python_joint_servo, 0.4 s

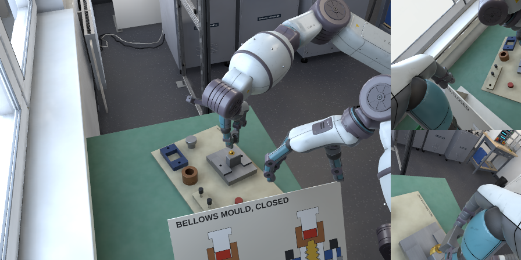R joints 155 12 -117 76 -65 115 -14, 778 -54 152, 0 1 -100, -38 -93 -1, 24, tips 21 26 153, 23 86 155, 9 55 79. L joints 151 64 -70 120 90 -101 55, 602 273 344, 0 0 -100, -100 0 0, 119, tips 21 14 152, 30 -130 154, 6 -130 154. Torso joints 277. Camera 728 901 998, 13 -75 -65, -99 -14 -4
right.servo_j([2.712, 0.206, -2.045, 1.333, -1.143, 2.001, -0.253])
right.gripper.move(0.024)
right.move_thumb(0.021, 0.026, 0.153)
right.move_index(0.023, 0.086, 0.155)
right.move_middle(0.009, 0.055, 0.079)
left.servo_j([2.630, 1.121, -1.214, 2.095, 1.566, -1.755, 0.956])
left.gripper.move(0.119)
left.move_thumb(0.021, 0.014, 0.152)
left.move_index(0.030, -0.130, 0.154)
left.move_middle(0.006, -0.130, 0.154)
torso.move(0.277)

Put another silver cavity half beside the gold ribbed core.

right.servo_j([2.658, 0.184, -2.134, 1.189, -1.016, 1.987, -0.079])
right.gripper.move(0.008)
right.move_thumb(0.023, 0.044, 0.150)
right.move_index(0.025, 0.069, 0.150)
left.servo_j([2.630, 1.121, -1.214, 2.095, 1.567, -1.755, 0.956])
